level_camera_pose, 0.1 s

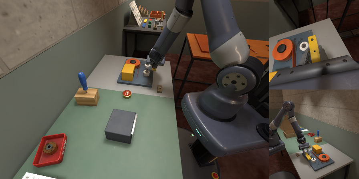R 155 443 753, 12 68 73, 99 -1 -16, 32. Base. Camera 534, 2 68 73, 100 -3 0
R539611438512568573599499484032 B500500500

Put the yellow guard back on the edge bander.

R538610439512568573599499484024
